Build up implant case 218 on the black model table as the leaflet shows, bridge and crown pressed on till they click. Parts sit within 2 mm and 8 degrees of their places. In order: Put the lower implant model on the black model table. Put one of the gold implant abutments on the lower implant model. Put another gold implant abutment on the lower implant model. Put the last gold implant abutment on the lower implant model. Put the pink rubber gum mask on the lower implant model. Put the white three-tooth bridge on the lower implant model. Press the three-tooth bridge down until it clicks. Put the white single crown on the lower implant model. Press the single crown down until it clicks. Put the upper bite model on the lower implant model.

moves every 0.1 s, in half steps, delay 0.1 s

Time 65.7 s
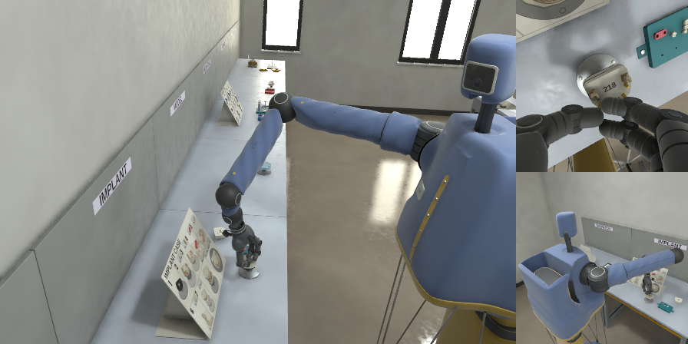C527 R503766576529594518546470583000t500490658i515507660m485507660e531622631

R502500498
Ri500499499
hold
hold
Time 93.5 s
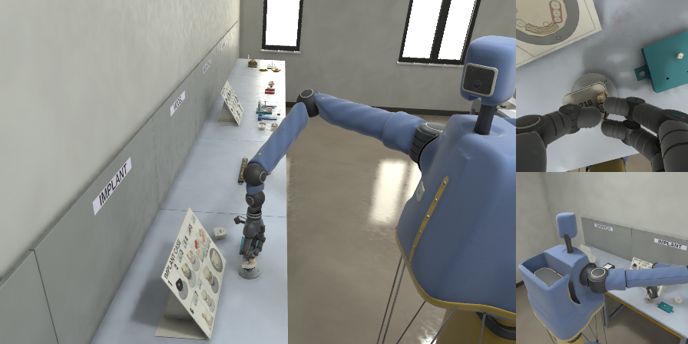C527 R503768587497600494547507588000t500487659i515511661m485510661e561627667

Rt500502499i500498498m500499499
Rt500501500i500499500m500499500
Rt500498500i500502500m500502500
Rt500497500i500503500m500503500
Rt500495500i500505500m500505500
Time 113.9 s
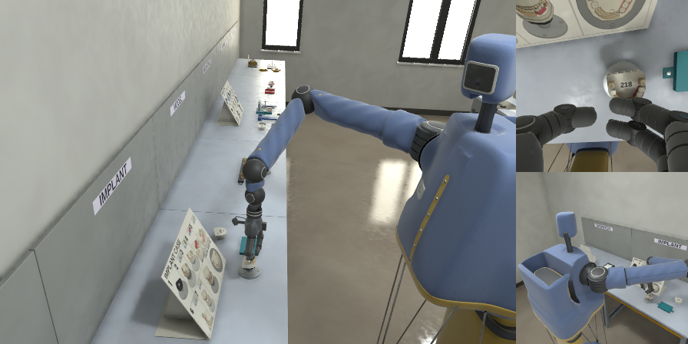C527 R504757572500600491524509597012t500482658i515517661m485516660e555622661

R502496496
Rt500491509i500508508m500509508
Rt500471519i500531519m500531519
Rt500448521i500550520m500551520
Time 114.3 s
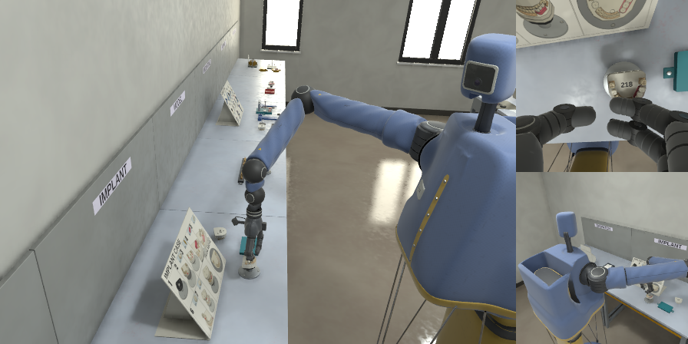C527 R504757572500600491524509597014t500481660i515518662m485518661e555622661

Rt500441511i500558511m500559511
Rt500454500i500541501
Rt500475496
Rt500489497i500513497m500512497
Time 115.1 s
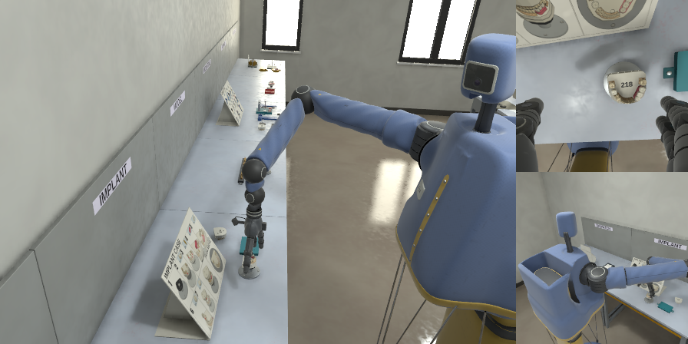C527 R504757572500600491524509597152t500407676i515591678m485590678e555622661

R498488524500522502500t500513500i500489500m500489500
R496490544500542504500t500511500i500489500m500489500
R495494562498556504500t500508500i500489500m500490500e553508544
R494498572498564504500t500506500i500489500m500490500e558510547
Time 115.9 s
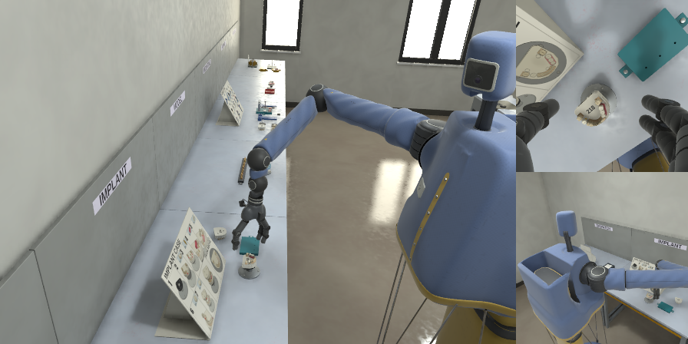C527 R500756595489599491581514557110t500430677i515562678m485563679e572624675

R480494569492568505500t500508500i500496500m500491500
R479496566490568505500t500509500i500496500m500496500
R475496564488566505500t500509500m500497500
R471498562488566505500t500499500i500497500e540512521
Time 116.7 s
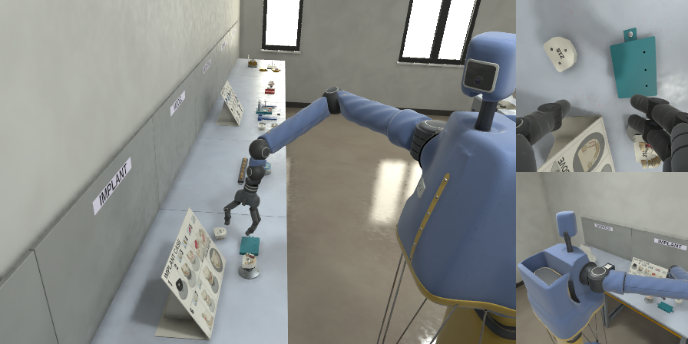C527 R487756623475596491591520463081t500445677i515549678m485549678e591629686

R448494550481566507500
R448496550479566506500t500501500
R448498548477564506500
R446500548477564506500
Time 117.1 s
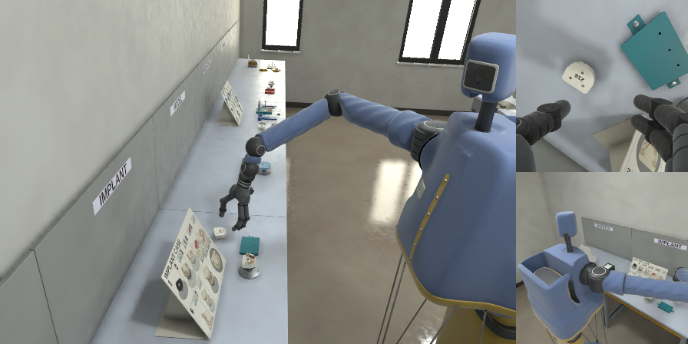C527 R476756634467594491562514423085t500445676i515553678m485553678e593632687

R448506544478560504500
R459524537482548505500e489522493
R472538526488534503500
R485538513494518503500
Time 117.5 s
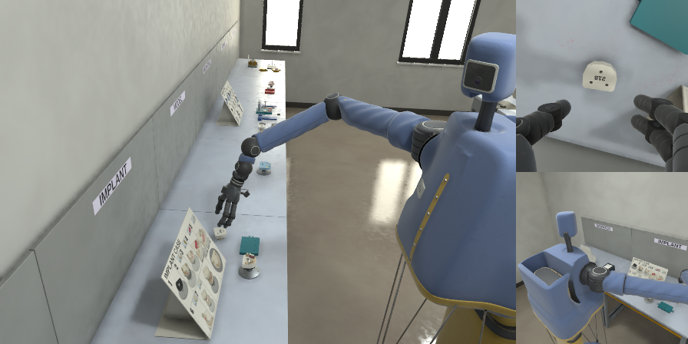C527 R466760643462592491527502404085t500445677i515553678m485553678e593636687

R496530502498508502500
R502514498
hold
hold
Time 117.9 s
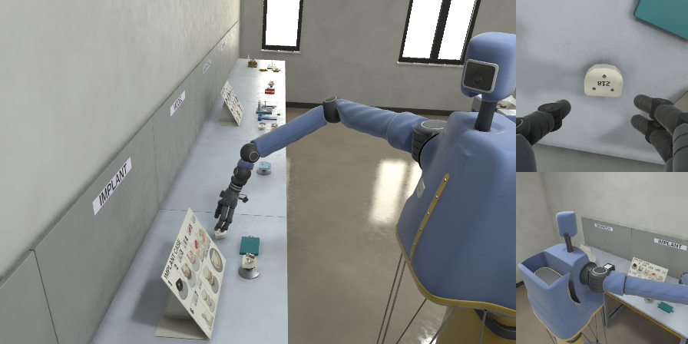C527 R464765644461592491522500402085t500445677i515553678m485553678e591639686

hold
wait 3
R502496496
hold
hold
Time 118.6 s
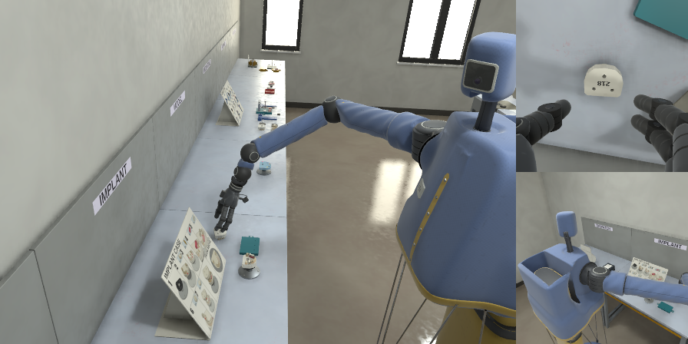C527 R465765644460591491522500402085t500445677i515553678m485553678e591639686

hold
R502508498
R504522498
R506534498
R506538498
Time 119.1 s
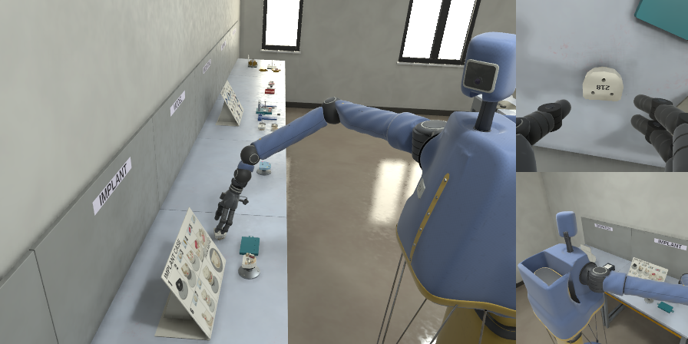C527 R465769644461591491522500402085t500445677i515553678m485553678e591640685

R506540498
R504534498e491514493
R504528498
R502520496
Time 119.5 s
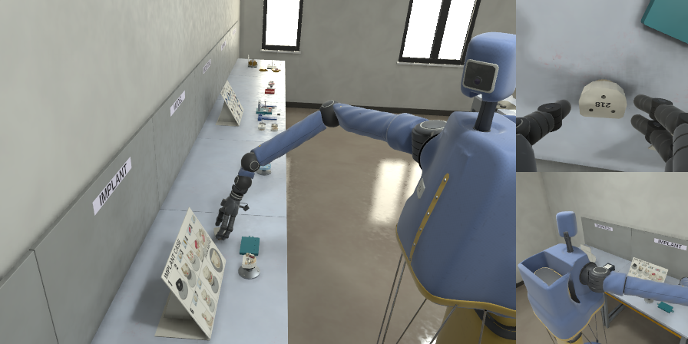C527 R465777644461591491522500402085t500445677i515553678m485553678e589644684

hold
R502500498
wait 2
Rt500504500i500496500m500496500
Rt500512500i500488500m500488500
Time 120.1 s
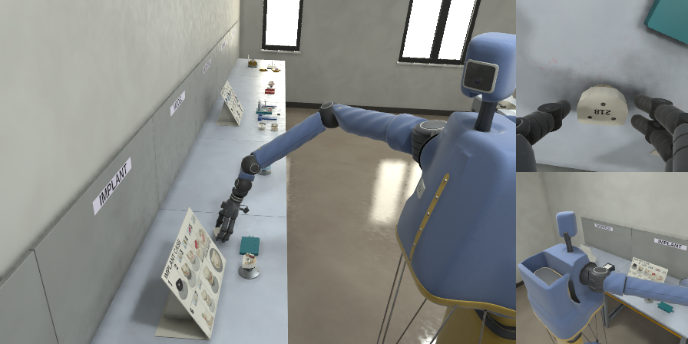C527 R466780644461591491522500402085t500446677i515553678m485553678e589645684

Ri500488500m500488500
Rt500512500i500488500m500488500
Rt500511500i500489500m500489500
Rt500503499i500499500m500498500
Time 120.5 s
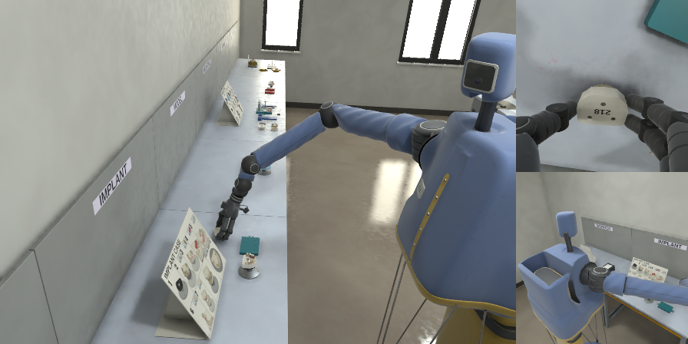C527 R466780644461591491522500402062t500457677i515541678m485542678e589645684

Rt500509498i500496499m500494499
Rt500515496i500492498m500489497
R500494496i500491498
R500478496t500516497i500488498m500486497
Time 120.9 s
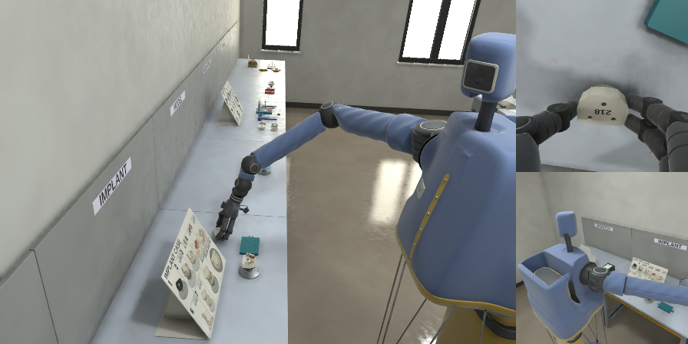C527 R466780644461591491522500402060t500458676i515540678m485541678e589645684

R502458498
R504440498
R504428496
R505418490e511470509
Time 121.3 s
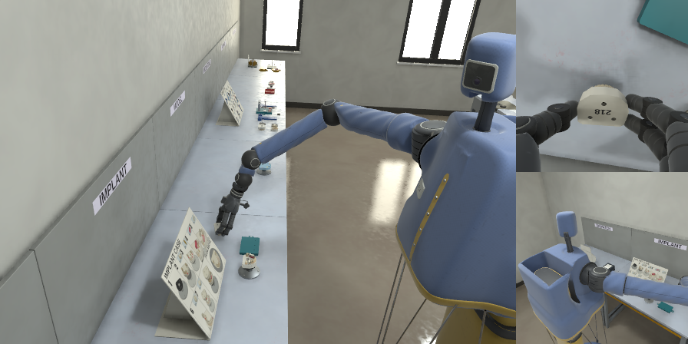C527 R466771644460591491522500402059t500459676i515540678m485541678e591642685

R509416483500502500500e513470509
R517420463500504500500e509470507
R526426446500506498500e508480505
R536444425500510498500e502488502
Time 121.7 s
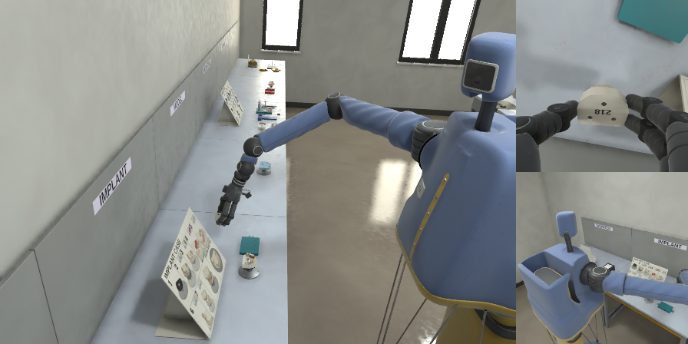C527 R468755639460591492520500402059t500459676i515540678m485541678e594636688

R544462405500512498500e488494495
R551482392500512498500e479502490
R553492386500512498500e471504488
R555498386500514500500e463508481
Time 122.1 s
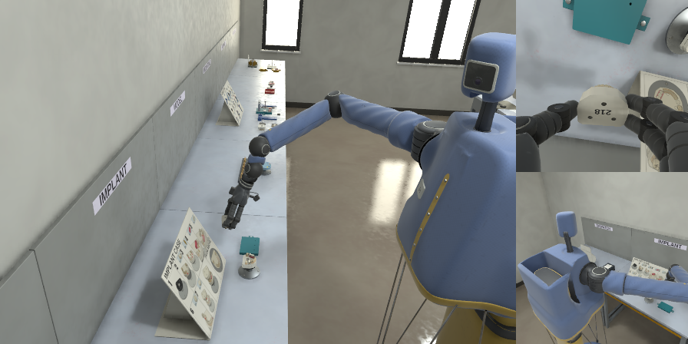C527 R476749622460591495512500401059t500459676i515540678m485541678e593634687

R554498384500514500500e454512476
R553498388500514498500e444508471
R551498394500512498500
R544498407500510500500
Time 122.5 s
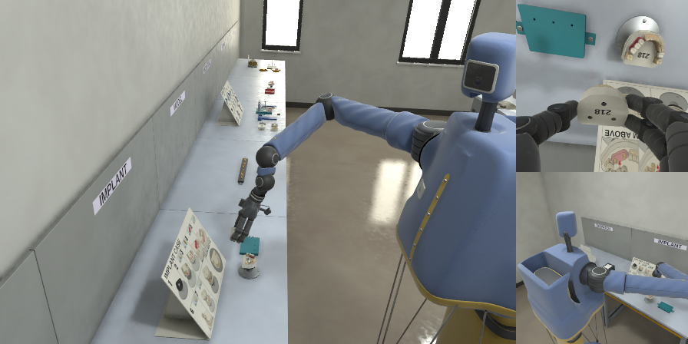C527 R488749597460592500501500400059t500459676i515540678m485541678e584635682

R536502425500508500500
R524508452498506498500
R514516475
R507512493500502500500
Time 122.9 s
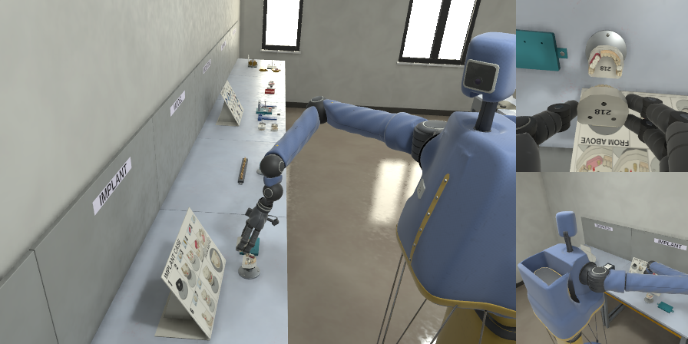C527 R495750584460592502495500400059t500459676i515540678m485541678e574637676

hold
hold
R512504495500498498500
R522514496498496496500
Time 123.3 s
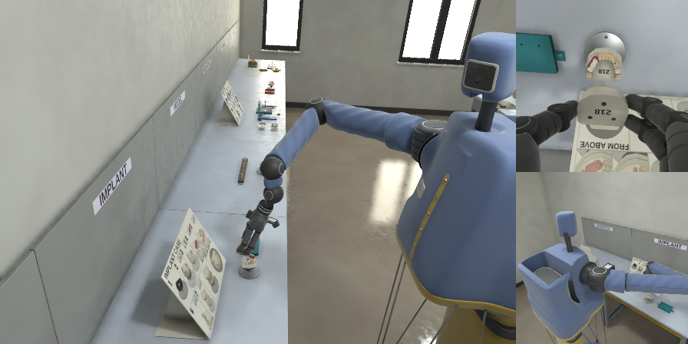C527 R495752583460592502495500400059t500459676i515540678m485541678e573638675

R528522496498496496500e515508509
R526524498e513510507
R518524497500498498500e509512507
R510520499e508514503
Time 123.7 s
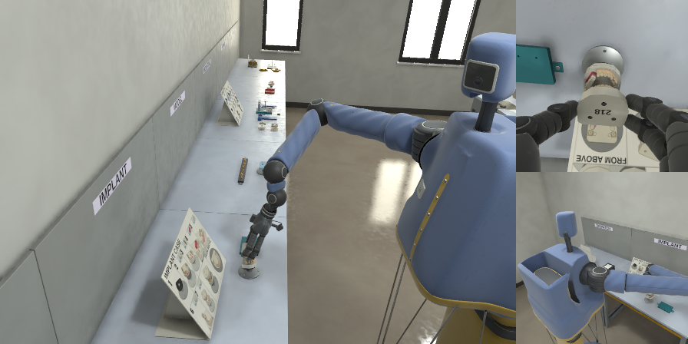C527 R500757583462592500497499400059t500459676i515540678m485541678e574640676

R504510498e506508502
Re506504502
hold
hold
R500502498
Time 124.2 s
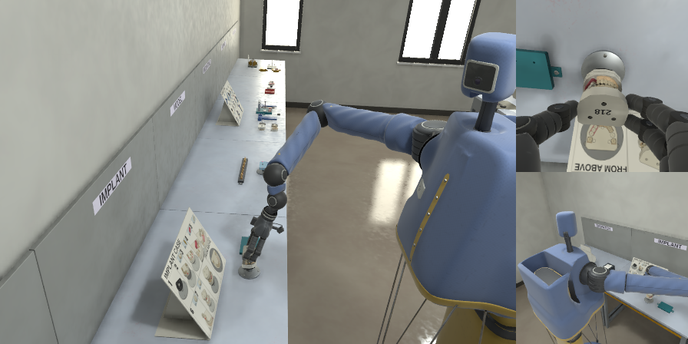C527 R501759583463593500498499400059t500459676i515540678m485541678e575642676

R500506498
hold
R502498498
hold
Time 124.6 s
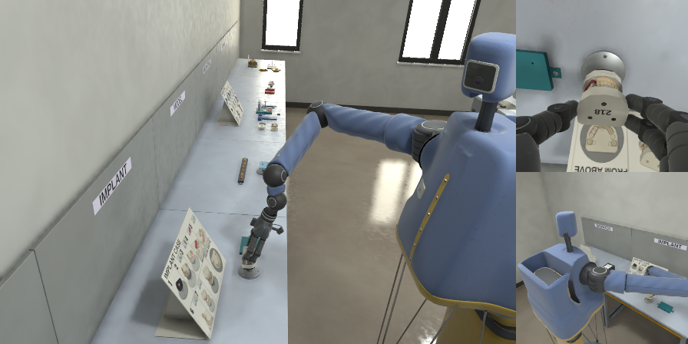C527 R500761583463593500498499400059t500459676i515540678m485541678e575642676

hold
Rt500508499i500494499m500493499
Rt500501500i500499500m500499500
Rt500499500i500502500m500502500
Rt500497500i500503500m500503500
Rt500496500i500504500m500504500
Rt500492500i500508500m500508500
Rt500490500i500510500m500509500
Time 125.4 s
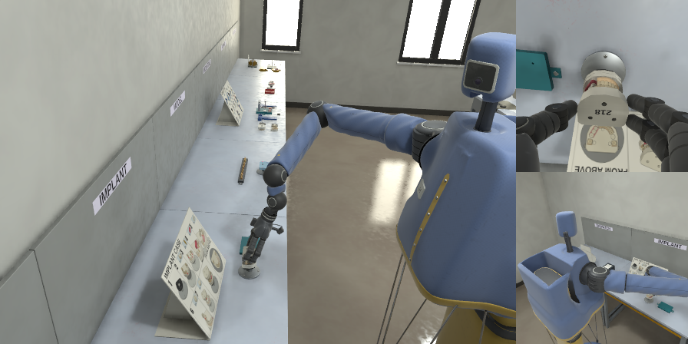C527 R501761583463593500498499400067t500455677i515544678m485545678e575642676

hold
hold
hold
hold
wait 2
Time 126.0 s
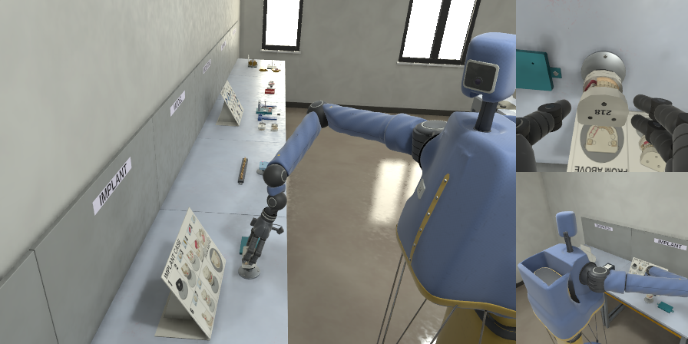C527 R501761583463593500498499400084t500446677i515552678m485553678e575642676

hold
R502492498
R502486498
R502478498
R502472498
R502460498
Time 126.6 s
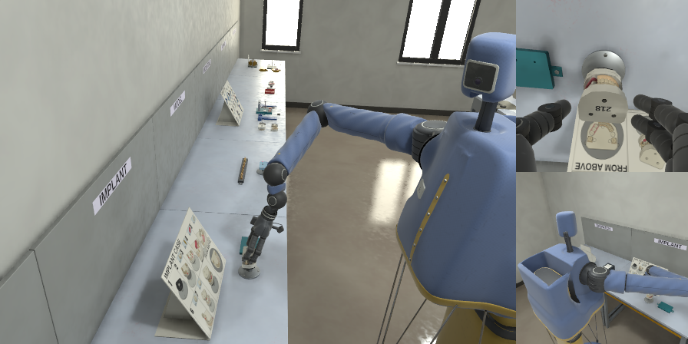C527 R501759583462593500498499400084t500446677i515552678m485553678e575641676

R506446498e507472509
R510432497e509466511
R520424498e513462511
R524426498e515464511
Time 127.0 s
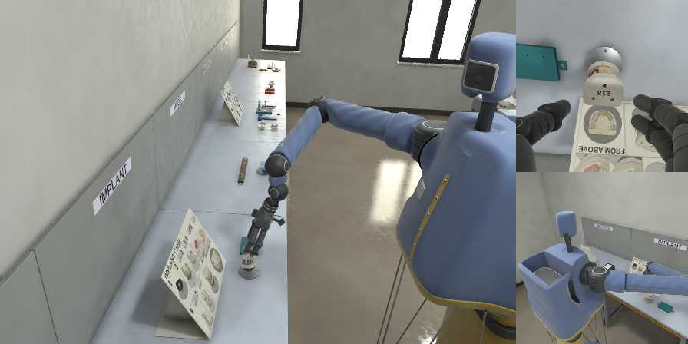C527 R501748583462593500498499400084t500446677i515552678m485553678e576636677

R524432498
R522444496
R516460497500502500500
R510476497
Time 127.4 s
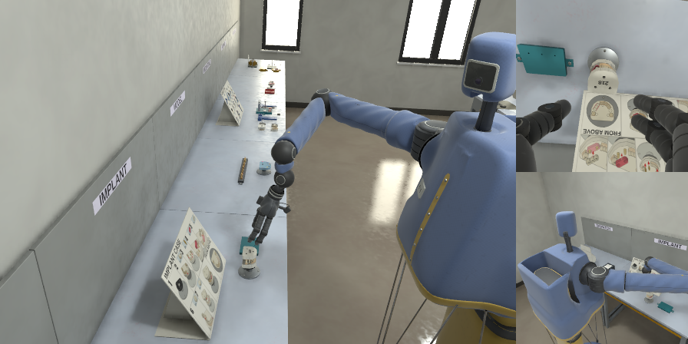C527 R506735583462593500498499400084t500446677i515552678m485553678e578629679

R504488496
hold
hold
hold
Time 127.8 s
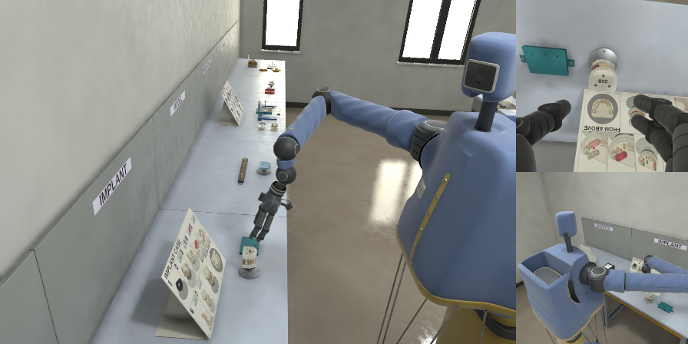C527 R507732583462593500497499400084t500446677i515552678m485553678e579628680

hold
hold
hold
hold
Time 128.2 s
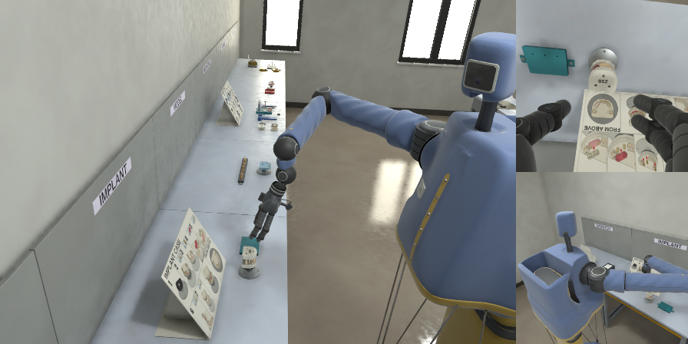C527 R507732583462593500497499400084t500446677i515552678m485553678e579628680

hold
hold
hold
hold
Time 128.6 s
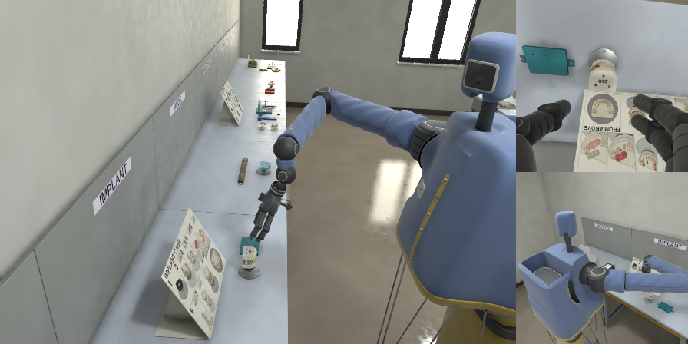C527 R507732583462593500497499400084t500446677i515552678m485553678e579628680

done
